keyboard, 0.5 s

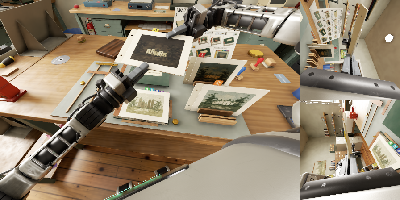R 70 162 413, -89 21 -40, 10 96 27, 3. L -17 206 292, 68 -26 68, -10 -96 -27, 3. Base. Head -20 52. Camera 434, 0 79 62, 100 0 0

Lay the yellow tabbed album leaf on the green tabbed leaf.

R> z27 L> x3
